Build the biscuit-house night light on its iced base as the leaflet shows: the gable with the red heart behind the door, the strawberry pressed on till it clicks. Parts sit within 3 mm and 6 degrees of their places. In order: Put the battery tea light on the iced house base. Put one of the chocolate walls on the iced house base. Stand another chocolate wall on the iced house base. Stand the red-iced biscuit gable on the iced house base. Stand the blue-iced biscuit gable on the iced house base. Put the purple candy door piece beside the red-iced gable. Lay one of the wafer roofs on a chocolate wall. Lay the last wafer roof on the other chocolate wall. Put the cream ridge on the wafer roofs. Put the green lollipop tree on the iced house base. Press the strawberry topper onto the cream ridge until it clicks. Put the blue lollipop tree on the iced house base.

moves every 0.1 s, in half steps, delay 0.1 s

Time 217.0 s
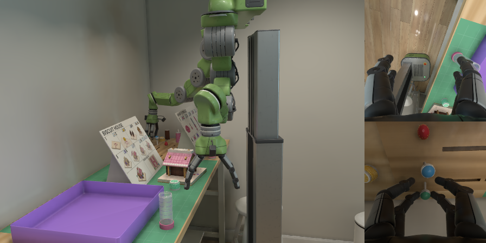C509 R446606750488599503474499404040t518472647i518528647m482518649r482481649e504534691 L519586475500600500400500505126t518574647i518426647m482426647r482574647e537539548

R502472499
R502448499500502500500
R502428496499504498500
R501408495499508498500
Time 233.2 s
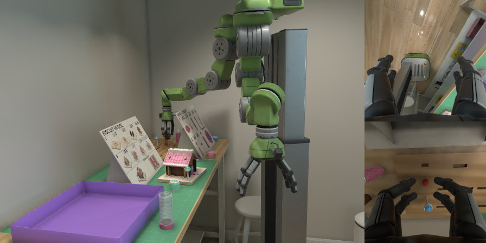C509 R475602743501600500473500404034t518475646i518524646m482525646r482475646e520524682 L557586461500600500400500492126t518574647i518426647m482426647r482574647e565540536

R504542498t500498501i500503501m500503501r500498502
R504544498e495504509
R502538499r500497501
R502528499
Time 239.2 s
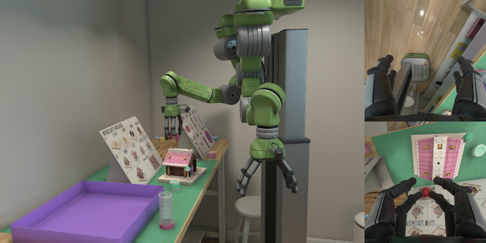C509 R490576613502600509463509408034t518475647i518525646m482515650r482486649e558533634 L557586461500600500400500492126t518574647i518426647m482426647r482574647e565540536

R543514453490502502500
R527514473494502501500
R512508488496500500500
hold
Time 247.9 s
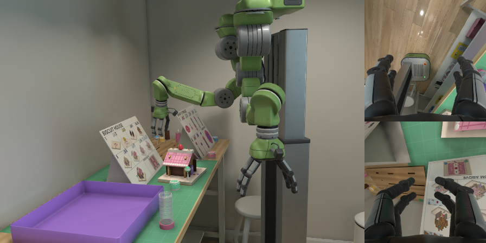C509 R469578650492595531464526410040t518472647i518528646m482528647r482472647e550536634 L557586461500600500400500492126t518574647i518426647m482426647r482574647e565539536

R469500609495498493500
R476502611493498494500
R480504611493498494500
R483504612493496494500
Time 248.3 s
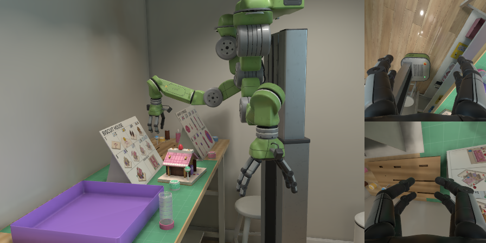C509 R463579672496597526466523409040t518472647i518528646m482528647r482472647e539535638 L557586461500600500400500492126t518574647i518426647m482426647r482574647e565539536

R487506612491496495500
R492508612492498497500
R494512612495498498500
R496516611496496500500e464484557
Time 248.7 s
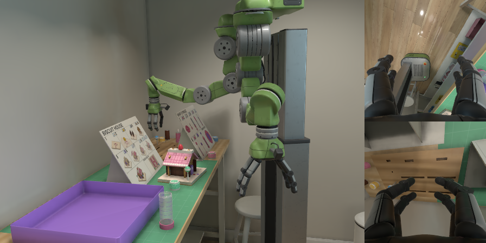C509 R460581696500598520469519407040t518472647i518528646m482528647r482472647e529533648 L557586461500600500400500492126t518574647i518426647m482426647r482574647e565539536

R498520612496496502500e469482559
R501524608497496503500
R503528608498496505500
R502530606498496505500
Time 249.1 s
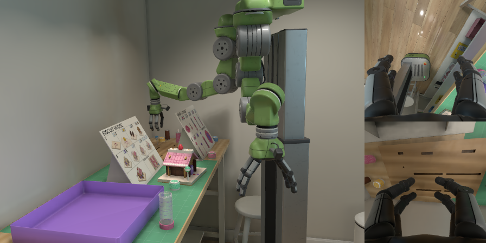C509 R460586719500599516472515405040t518472647i518528646m482528647r482472647e521529661 L557586461500600500400500492126t518574647i518426647m482426647r482574647e565539536

R502534600498496505500
R500538591499498507500
R502536569499498507500
R501526543
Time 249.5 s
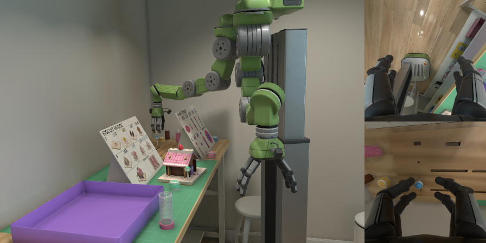C509 R460594739497599513474512404040t518472647i518528646m482528647r482472647e516526675 L557586461500600500400500492126t518574647i518426647m482426647r482574647e565539536

R501514522
R501504506
hold
hold
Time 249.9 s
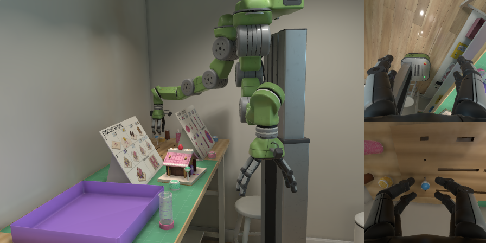C509 R459597744496599513474511404040t518472647i518528646m482528647r482472647e514524680 L557586461500600500400500492126t518574647i518426647m482426647r482574647e565539536

hold
hold
hold
R503498497
hold
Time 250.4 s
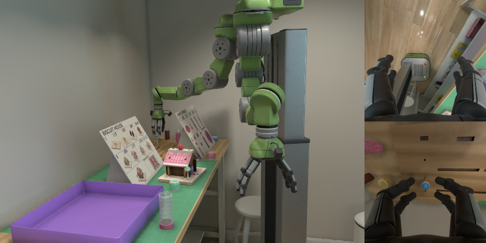C509 R459597744496599513474511404040t518472647i518528646m482528647r482472647e514524680 L557586461500600500400500492126t518574647i518426647m482426647r482574647e565539536

hold
hold
R504506500
R505518502498500501500
R505530502
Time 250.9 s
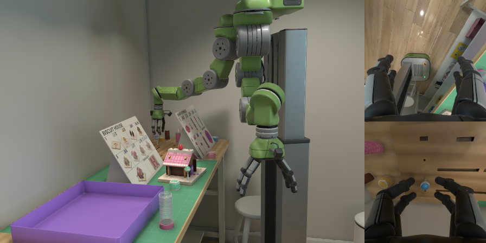C509 R460597744496599513474511404040t518472647i518528646m482528647r482472647e515525679 L557586461500600500400500492126t518574647i518426647m482426647r482574647e565539536

R502534504
R503532503
R501520502
R502508499
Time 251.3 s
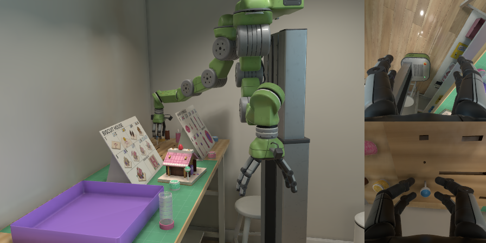C509 R460605744496599512474510404040t518472647i518528646m482528647r482472647e514525681 L557586461500600500400500492126t518574647i518426647m482426647r482574647e565539536

R502500499
hold
hold
Rm500492500r500509500
Rm500493502r500507502
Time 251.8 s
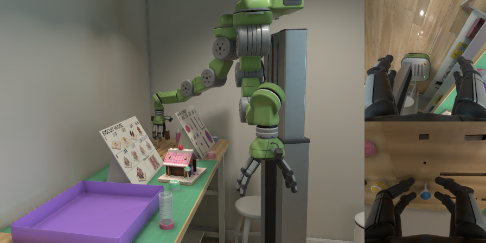C509 R460606745495599512474510404040t518472647i518528646m482528647r482472647e514525682 L557586461500600500400500492126t518574647i518426647m482426647r482574647e565539536

Rm500493501r500507501
Rm500492500r500509500
Rm500490499r500511499
Rm500490499r500511499
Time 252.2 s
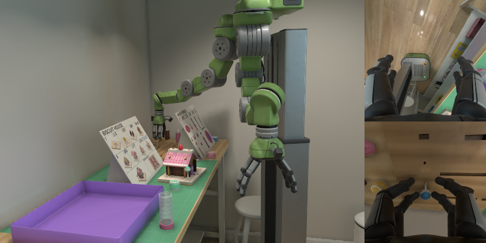C509 R460606745495599512474511404040t518472647i518528646m482520648r482480648e514525682 L557586461500600500400500492126t518574647i518426647m482426647r482574647e565539536

Rm500489499r500512498
Rm500488498r500512497
Rm500488497
hold
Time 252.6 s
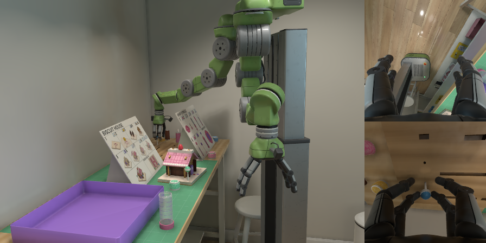C509 R460606745495599512474511404040t518472647i518528646m482519650r482482650e514525682 L557586461500600500400500492126t518574647i518426647m482426647r482574647e565539536

hold
R502488499
R503472497
R501450487503494497500
R500438470508486492500
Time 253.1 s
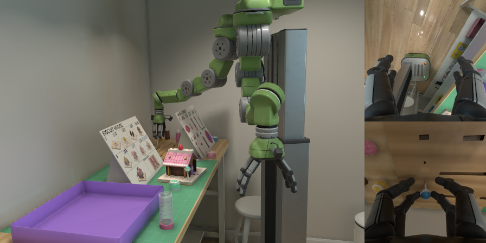C509 R460603745495599512474511404040t518472647i518528646m482519650r482482650e514525681 L557586461500600500400500492126t518574647i518426647m482426647r482574647e565539536

R500438439509484490500
R501450410508484488500
R500466393508484488500e518512427 Le500502500
R500478389507486486500
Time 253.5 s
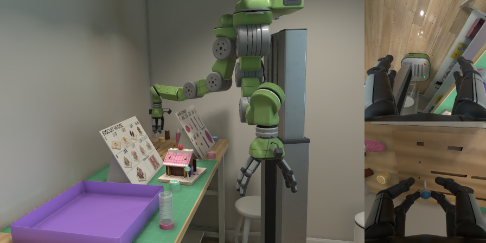C509 R460592733500598518485518403040t518472647i518528646m482519650r482482650e517528670 L557586461500600500400500491126t518574647i518426647m482426647r482574647e565539536

R502486388505490487500
R502494388505492487500
R506498388506492489500
R510500387507492491500
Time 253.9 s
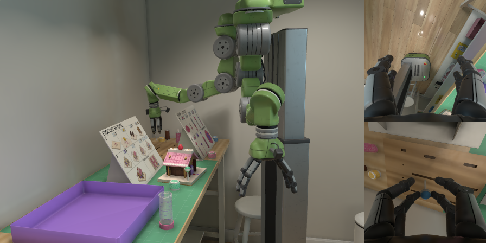C509 R460588710506597524495524403040t518472647i518528646m482519650r482482650e522531655 L557586461500600500400500492126t518574647i518426647m482426647r482574647e565540536

R516502386508492492500
R519504387509494492500
R521506388509494492500
R524506389509494492500
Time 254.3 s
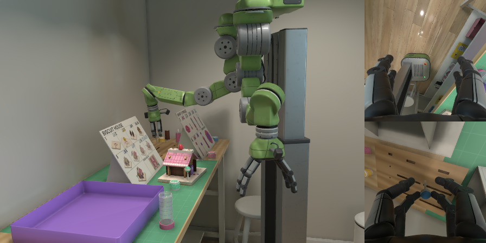C509 R463589686510595531502531405040t518472647i518528646m482519650r482482650e529534643 L557586461500600500400500492126t518574647i518426647m482426647r482574647e565540536

R529506391507494495500
R537506395505494496500
R550506400501494497500
R562504406496496500500
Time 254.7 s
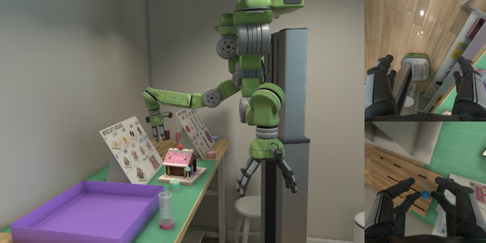C509 R469590663512592537508536407040t518472647i518528646m482519650r482482650e538536635 L557586461500600500400500492126t518574647i518426647m482426647r482574647e565540536

R572504414492496501500
R577502421488494503500
R585502429485494506500
R592504436482496508500
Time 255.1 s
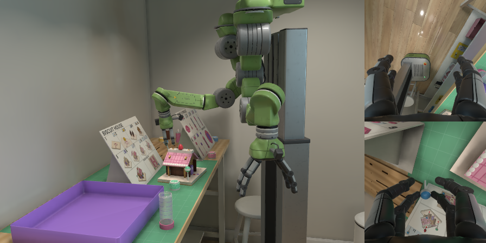C509 R482590645509594534511533406040t518472647i518528646m482519650r482482650e553536634 L557586461500600500400500492126t518574647i518426647m482426647r482574647e565540536

R597504443478496510500
R599506446476496510500e606510535 Le500498500
R598512449476496510500
R596518450476496510500
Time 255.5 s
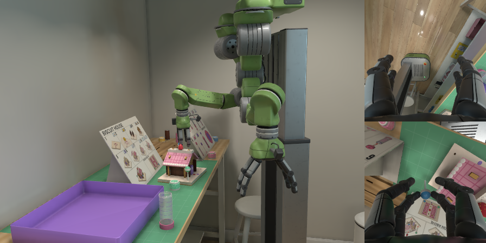C509 R502591631500598521513520403040t518472647i518528646m482519650r482482650e576538639 L557586461500600500400500492126t518574647i518426647m482426647r482574647e565539536

R586524452474496511500
R573532457474496511500
R550532470479496507500
R527526482486498504500
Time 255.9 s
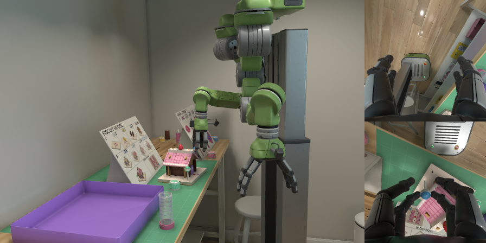C509 R520596621491599504515505401040t518472647i518528646m482519650r482482650e594537653 L558586461500600500400500492126t518574647i518426647m482426647r482574647e565539536

R511514491
R504506498496500502500
Re504542498
R502500499
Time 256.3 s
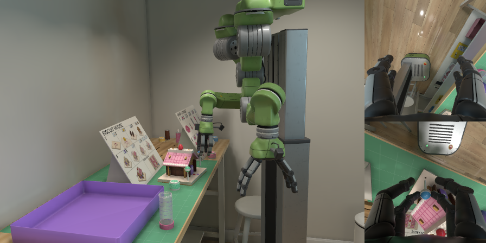C509 R523599618488599498516500401040t518472647i518528646m482519650r482482650e598536657 L558586461500600500400500492126t518574647i518426647m482426647r482574647e565539536

Re497544499
Re498542496
Re497542497
Re498542496
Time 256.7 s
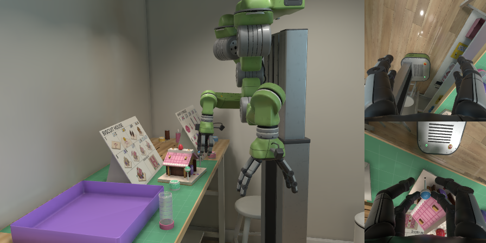C509 R523599618488599497516499401040t518472647i518528646m482519650r482482650e598536657 L558586461500600500400500492126t518574647i518426647m482426647r482574647e565539536

R498500501
R497502503
Re498544494
Re497542497
Re496544500
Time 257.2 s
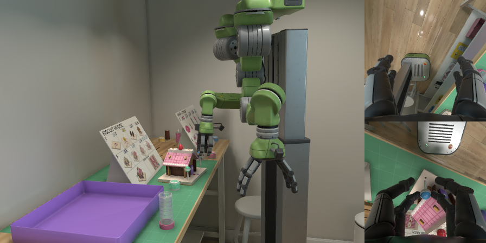C509 R523600618488599497516499401040t518472647i518528646m482519650r482482650e598536656 L558586461500600500400500492126t518574647i518426647m482426647r482574647e565539536

Re496544500
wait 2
R500504500
R502510499499500498500
R502514499e499512498
R502512499
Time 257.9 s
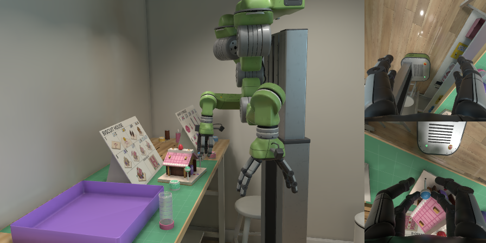C509 R523601618489599497516499401040t518472647i518528646m482519650r482482650e598537656 L558586461500600500400500492126t518574647i518426647m482426647r482574647e565539536

hold
hold
hold
R501504502
R503506501
